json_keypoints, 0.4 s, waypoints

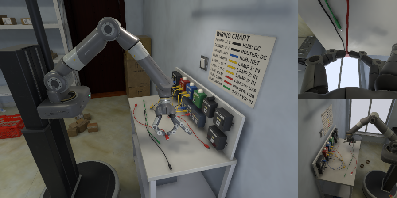R 632 -146 85, 1 -47 -88, 100 8 -3, 9, tips 0 -17 159, 30 126 156, 0 15 160, -30 124 158. Camera 507 -860 671, 4 89 -45, 100 -4 -1
{"arm": {"points": [630.5, -89.8, 190.5, 617.6, -147.4, 85.1, 646.6, -145.0, 84.2], "thumb": [0.0, -17.4, 158.8], "index": [30.3, 125.7, 155.7], "middle": [0.0, 15.0, 160.2], "ring": [-30.3, 124.0, 157.7]}}

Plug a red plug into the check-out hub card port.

{"arm": {"points": [640.7, -50.8, 196.7, 654.4, -97.8, 86.7, 671.9, -88.1, 86.6], "thumb": [0.0, -9.4, 153.9], "index": [30.3, 125.7, 155.8], "middle": [0.0, 3.0, 154.0], "ring": [-30.3, 126.2, 155.5]}}
